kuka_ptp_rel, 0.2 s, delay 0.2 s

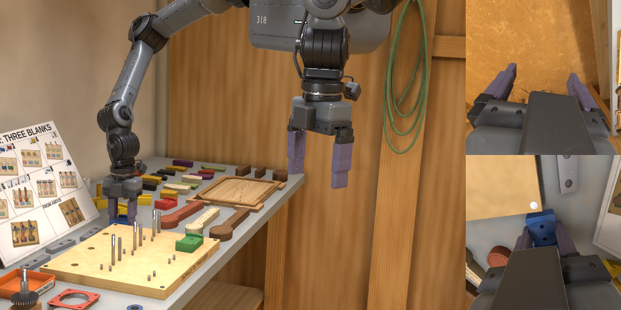R joints 28 66 -82 94 -38 -24 66, 272 -408 879, 1 0 -100, 62 -78 0, 43. L joints -35 111 16 133 -63 -1 142, 317 378 1194, 0 0 -100, 0 -100 0, 94. Torso joints 757. Base. Camera 1069 1159 1456, -58 -78 -22, -81 59 4

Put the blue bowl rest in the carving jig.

R: PTP_REL {A1 1.80, A2 3.05, A3 2.06, A4 7.40, A5 -5.60, A6 -1.88, A7 4.99}
R: GRIP(33.3)
L: PTP_REL {A1 0.16, A2 -0.08, A3 -0.07, A4 -0.03, A5 -0.12, A6 0.03, A7 -0.09}
